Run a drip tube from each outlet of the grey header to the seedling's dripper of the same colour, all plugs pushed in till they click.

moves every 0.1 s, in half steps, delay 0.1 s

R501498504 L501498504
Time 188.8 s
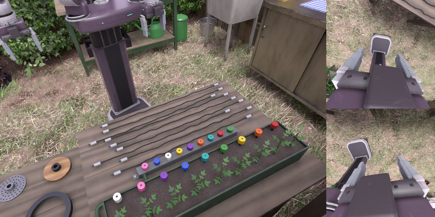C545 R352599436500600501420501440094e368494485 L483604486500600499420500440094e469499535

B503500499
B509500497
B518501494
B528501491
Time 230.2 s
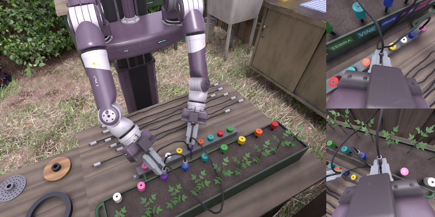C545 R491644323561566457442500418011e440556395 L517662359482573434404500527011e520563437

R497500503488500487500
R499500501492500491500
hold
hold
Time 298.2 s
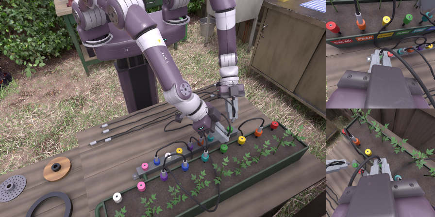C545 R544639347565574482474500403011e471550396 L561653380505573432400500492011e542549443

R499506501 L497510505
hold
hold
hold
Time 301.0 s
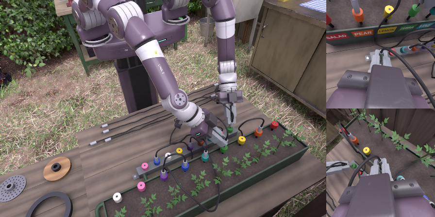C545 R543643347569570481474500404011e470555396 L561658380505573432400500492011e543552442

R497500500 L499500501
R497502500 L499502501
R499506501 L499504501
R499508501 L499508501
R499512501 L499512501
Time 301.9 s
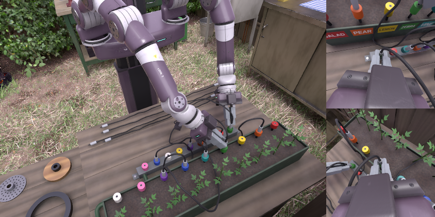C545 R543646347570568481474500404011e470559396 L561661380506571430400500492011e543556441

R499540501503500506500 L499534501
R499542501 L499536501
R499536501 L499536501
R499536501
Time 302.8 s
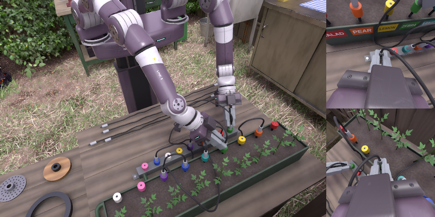C545 R543647347571568481474500404011e470561395 L561662380506571430400500492011e544558441

R499508501 L499506501507498502500
R497500503501500504500 L499500501
L499498501503500500500
hold
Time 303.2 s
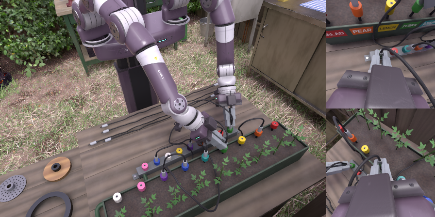C545 R543647347570569481474500403011e470559395 L561662380505573431400500492011e543556441

hold
R497500503501500501511 L499498501500500500511
hold
hold
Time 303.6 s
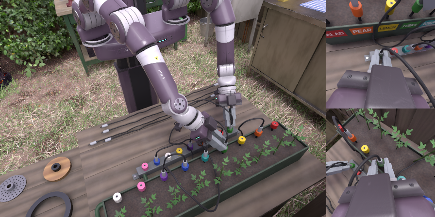C545 R543647347569570482474501403022e470558395 L561662380505573431400500492022e543556441

hold
R497496503 L497498503
R490488504497500500500 L497488511501500499500
R480476505496498501500 L496472520503502497500
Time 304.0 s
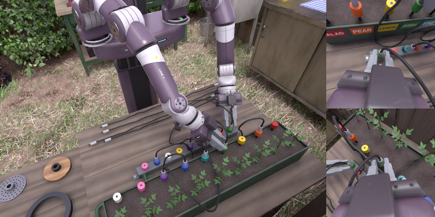C545 R543646347569570481474500403022e469557396 L561661381506573432400500492022e543555442

R467460508493496507500 L496448531507506493500
R458446511489496512503 L495428539512510489503
R458438511483494520500 L495414539518514487500
R463438509479492524500 L495408534524518484500
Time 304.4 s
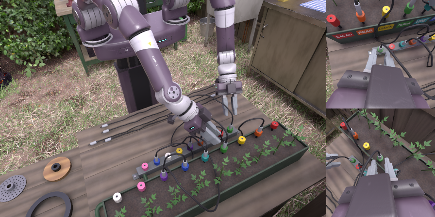C545 R535636348563574477478490403025e466544399 L560647388507578438400508499025e540538447

R457444509479492527500 L496410531525518480500
R446452511479494527500 L497416532525518480500
R427460514479496530500 L494432538526518482500
R408470521480496531503 L491448543526518482503
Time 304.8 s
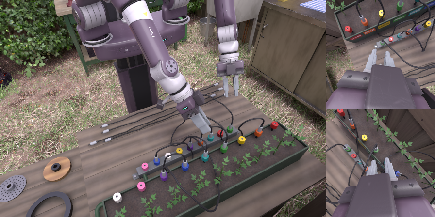C545 R523625350549581467486470406025e463528406 L560629395511587452403520514025e534519452

R398482524483498532500 L490464546526518482500
R394492525485498535500 L492478548528518480500
R391498525487498536500 L492490548528518480500
R391502525490500536505 L493496546529516482500
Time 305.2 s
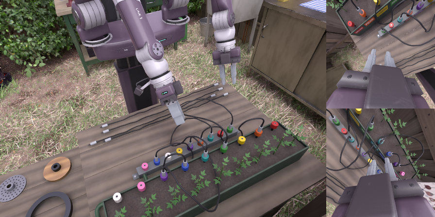C545 R501622355530586458497457410028e456517412 L558624405519593468410529532028e530510453

R390506527492502536500 L493498546528516483500
R388508525495502537500 L490502546528516483503
R390508527497500538500 L492506548529516482500
R390510527499500538500 L492510548529516482500
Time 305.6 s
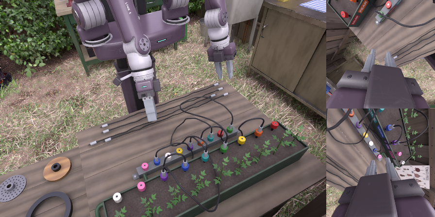C545 R478623360507589454509454412030e453511413 L557624415528595485418532548031e527507452

R391516528502500538500e502490482 L492514545528516483500e490506492
R392522527502500538500 L492518545529514485500
R395530527504500537500e502506487 L493526544529514485500e492522461
R397538528506500537500e504526469 L495532545529514485500e496514474
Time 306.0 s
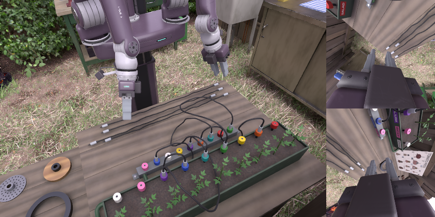C545 R455628366483588456522460411030e452511410 L555628424539592502429529564031e524511447

R401544527509500537500e507518478 L493538544529516485500e490542456
R405550526509498537500e512550457 L494546541529516485500e487552450
R411558524508496536500e517564444 L495554539529516485500e487566450
R417564521509496534500 L495560537530514486500e486576443
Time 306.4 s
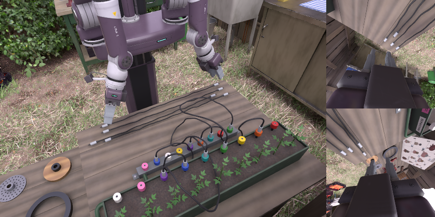C545 R435638371461584461533473409030e454521400 L554639433550585516440521577031e522522437

R424572523511496536500 L497566532529514487500
R431574522511496536500 L498570531529516487500
R439578519511494533500 L497574530528516486500
R450578516511494530500 L497574527525514489500
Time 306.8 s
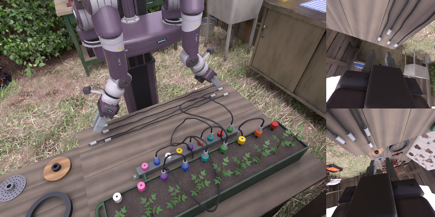C545 R420654375442575466541490409030e457542390 L554655439561574528450508586031e518543425

R458570513507494523500 L497566521520512493500
R471558510505496514500 L499554514512508495500
R483538508502498509500 L500536508504504499500
R491520505 L498520504500502500500
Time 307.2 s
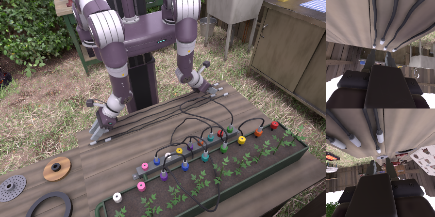C545 R414667376434568468544500410030e457559386 L554667442566568532456500590031e515559421

R498508504 L498508504
R500502503
hold
L500498500
hold
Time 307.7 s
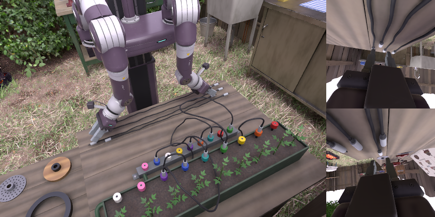C545 R413668377434568468544500410030e457560386 L553668443566568532456500590031e515560421

hold
hold
R493512495500500500492 L507512505500500500488
R486526491 L514524506
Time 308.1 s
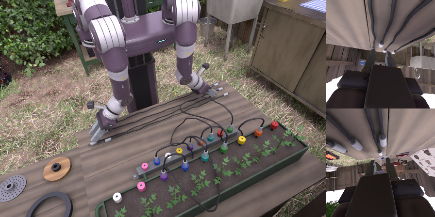C545 R413669376434568468544500410022e456561386 L554669443566568532456500590019e516561421

R489528494 L512526505
R495524497 L505524503
R499516501 L501518504
R500510503 L500512503
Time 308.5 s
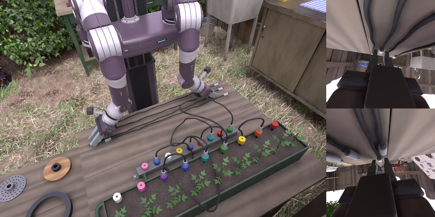C545 R411675375434568468544500410022e454567385 L556674443566568532456500590019e517566421

R500506503
hold
hold
R499500501499500499478 L500500500500500500481
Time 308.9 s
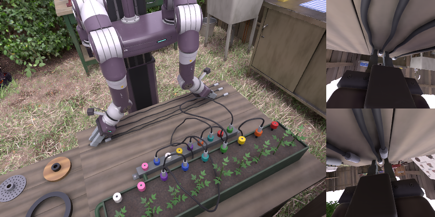C545 R411675375434568468544500410022e454568385 L556675443566568532456500590019e517567421

hold
R502500496499500499500
hold
hold
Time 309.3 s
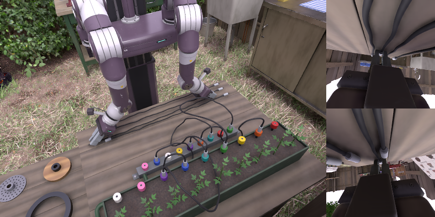C545 R411675375434568468543500410011e454568385 L556675443566568532456501590011e517567421

hold
R501484501499500499500 L497484503499500501500
R505464503496502496500 L496464501496498501500
R511436506492504491500 L492436497489496502500
R514412509488508484500 L488414495480494502500
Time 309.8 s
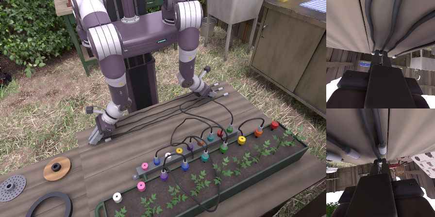C545 R412670375436569467543497410011e454559386 L555670443565569530456503590011e517558423

R516400509483510478500 L483402493474492501500
R518396508480512475500 L482400492470492503500
R519396507480510475500 L482398489470492503500
R522396507480510475500 L485398486470492503500
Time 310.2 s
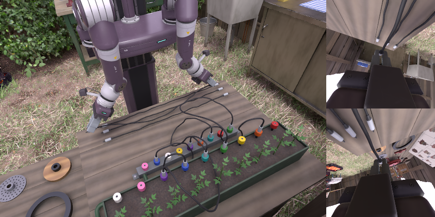C545 R416649376446575462534478409011e450534394 L551649441562576518451520585011e514533433

R531396504480510472500 L488400478469492504500
R540400499480510472500 L496406469467494505500
R554410492480510472500 L508414452467494505500
R567420485482510471500 L520424436467494505500
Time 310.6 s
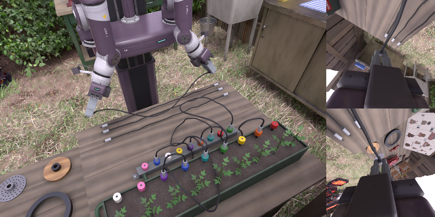C545 R424627377459578454521459411011e445511411 L549628435559581502446537576011e514512449

R580436479483508469500e502444550 L533440420468496507500e507472532
R589452471483506469500e508466536 L542454409468496507500e522480521
R593468465483506469500e511486528 L548468403467498508500e526496509
R594478467485506468500e513496518 L552478402467498508500
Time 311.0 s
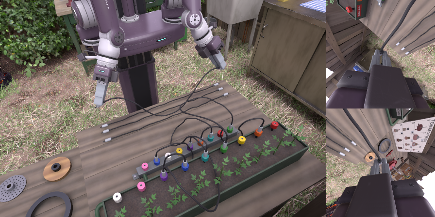C545 R441615372473579445505445417011e446503420 L557616417555582485441551563011e519506455

R595484465483506467500 L553486404468498510500
R597490467485506465500 L555492405467498511500
R602494470486504467500 L556494407467500511500
R606496477488504465500 L554496411467500514500
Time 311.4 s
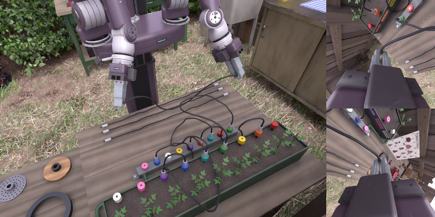C545 R462613364489577437487436424011e451505421 L569613396549581466436559549011e526512452

R611496483489504464500 L553498418469500517500
R614498489492504464500 L551498428471500518500
R613500498494504463500 L547500439472500520500
R612500505496504463500 L542500448473500521500
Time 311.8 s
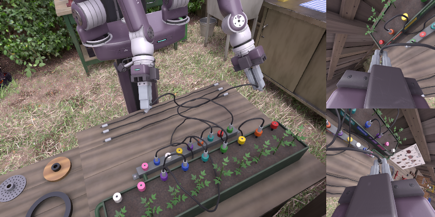C545 R486613361505573432468437430011e459510422 L581613379539577449428560536011e534522451

R613500512499506463500 L536502462476500524500
R612504520502506463500 L533502473479498527500
R610508527505506463500 L528506483482498527500
R607512533509506465500 L525510491486496529500
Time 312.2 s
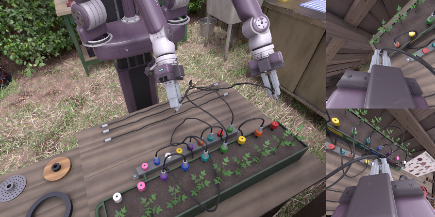C545 R510614364520570431449447432011e467517424 L590614371525574437418550526011e542530450

R603524534510508467500 L521516497488496532500
R597538534514510468500e552546501 L518522500491494532500e543534494
R588554532517512468500e534526496 L516530499496494531500e537542494
R576568528519512470500e530530495 L514538501497492530500e539542489
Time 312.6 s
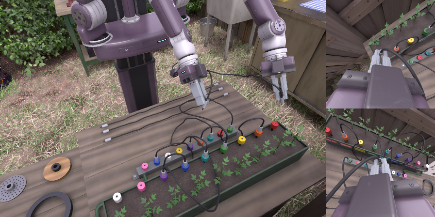C545 R532621370531570435433467433011e477526425 L595619370510573432407531520011e551536449

R564584523520514474500 L508544500498490531500
R551592521520516477500 L506546500500490530500
R537594518518516478500 L504548502500490527500
R526592514517514482500 L503546503500490521500
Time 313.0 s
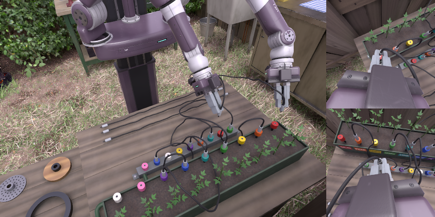C545 R545639375537572441422490439011e486543424 L597629370497573432401509514011e559545446

R516580509511508488500 L500538503501494513500
R510564508505504493500 L499530501501496507500
R504542504 L497518500
R500522503501500499500 L497508503
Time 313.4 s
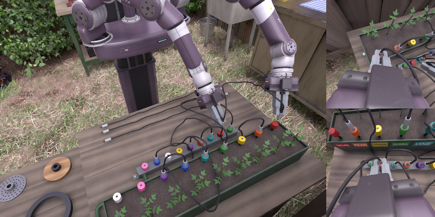C545 R549655376538573444418499443011e489557424 L598638370493573432400499509011e561552445

R499508501 L497500503
Re493512501 Le501500499
hold
hold
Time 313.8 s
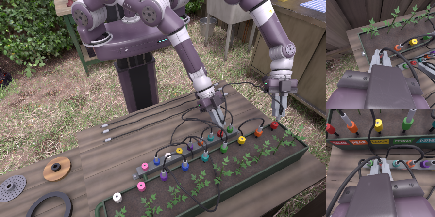C545 R549658376538574444418500443011e488559424 L598639370494573432400500509011e561552445

hold
hold
hold
hold
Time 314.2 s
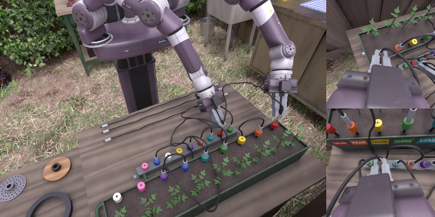C545 R549657376538574444418500443011e488559424 L598638370494573432400500509011e562552445

L496498501
R496498501
L494498500
hold
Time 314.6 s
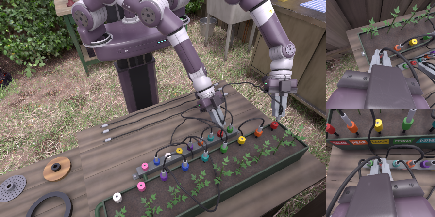C545 R549657376538574444418500443011e488559424 L598639370494573432400500509011e561552445

hold
hold
R494504500 L497502503
R493510498 L497508503
R494510500 L497510500
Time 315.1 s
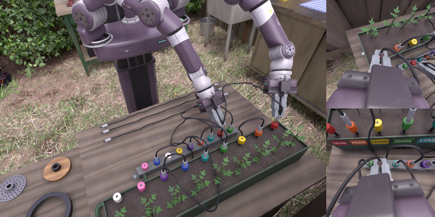C545 R548658376538574444418500443011e488560424 L598639370494573432400500509011e561553444

R497506500 L497506500
L497502503
hold
hold
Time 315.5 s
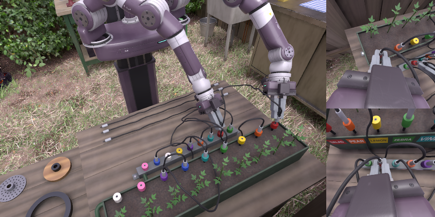C545 R548660376538574444418500443011e488561424 L598641370494573432400500509011e562554444

hold
L497498500
hold
hold
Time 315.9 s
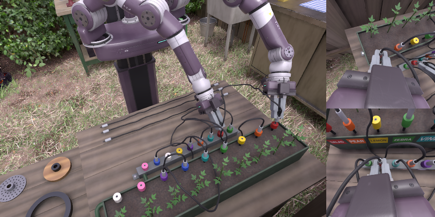C545 R548660376538574444418500443011e488561424 L598641370494573432400500509011e562554444

hold
hold
hold
L497496503
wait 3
R499502501 L499500501
